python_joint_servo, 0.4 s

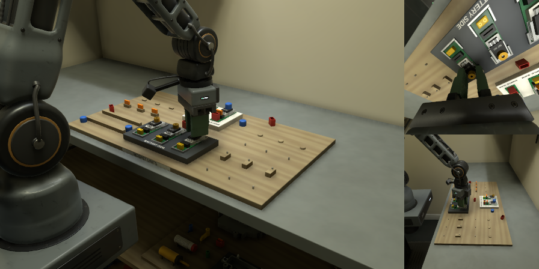R joints 9 14 123 0 43 -158, 421 -60 60, 0 0 -100, 52 85 0, 20. Torso joints 462. Base. Camera -215 -549 426, 72 54 -43, 59 -81 -2
arm.servo_j([0.164, 0.246, 2.149, -0.005, 0.748, -2.753])
arm.gripper.move(0.020)
torso.move(0.462)
base.move(0.000, 0.000, 0.000)

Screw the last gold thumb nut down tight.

arm.servo_j([0.163, 0.246, 2.149, -0.005, 0.747, -2.927])
arm.gripper.move(0.000)
